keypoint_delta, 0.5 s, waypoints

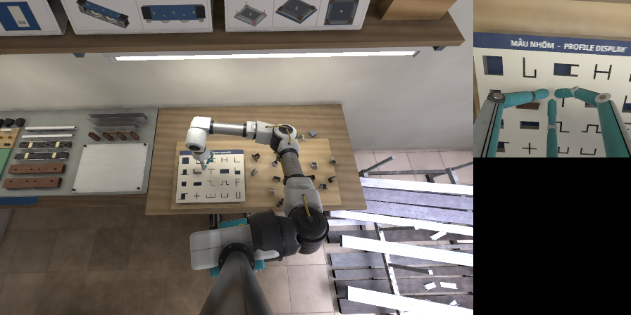R -170 1049 367, -1 100 0, 90 1 -43, 10, tips 0 -13 199, 10 6 199, -9 5 199. Base. Camera 1974, 0 93 36, 100 0 0

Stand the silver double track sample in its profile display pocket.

R659500595513500518492500483t500499501i502501501m498502501 B500500500
